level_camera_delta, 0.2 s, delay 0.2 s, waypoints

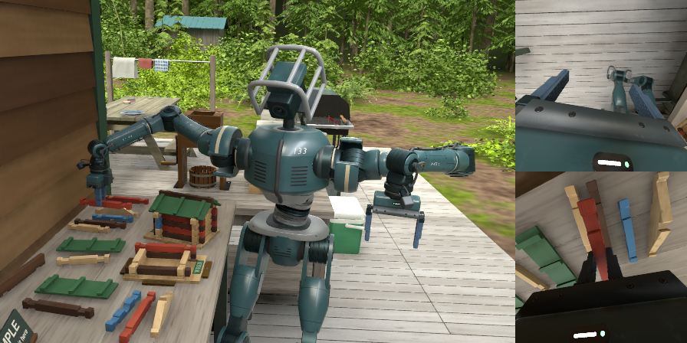R -574 614 1576, -2 100 1, 15 -1 99, 18. L 364 484 1048, 0 100 0, -96 0 28, 110. Base. Camera 722, 1 29 96, 100 -4 0

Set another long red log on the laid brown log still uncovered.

R542500396499497500482 L500500500500500500500 B500500500
